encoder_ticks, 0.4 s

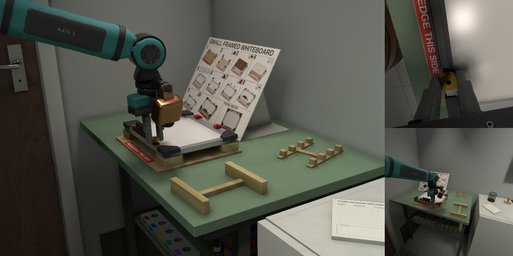R joints 14 -5 115 1 68 77, 582 -124 866, 3 0 -100, 100 -1 3, 21. Base. Camera 58 -1116 1258, 52 80 -32, 83 -56 -5
2204,1995,3353,2055,2827,2920,21,0,0,2048

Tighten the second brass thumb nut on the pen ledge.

2203,1996,3352,2054,2829,3249,0,0,0,2048
